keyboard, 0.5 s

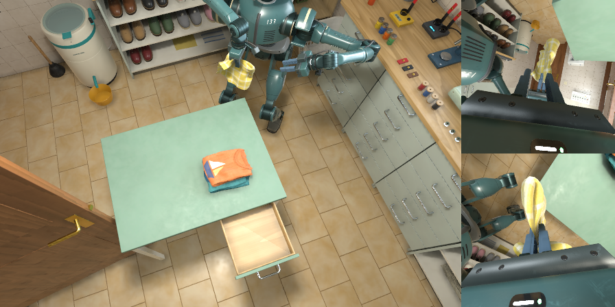R 36 1089 930, 0 100 -1, -35 -1 -94, 5. L 246 1076 907, -82 50 29, -34 -1 -94, 30. Base. Camera 2184, 0 92 40, 100 0 0

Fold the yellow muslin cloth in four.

R> z2 B 11 89 -9.9
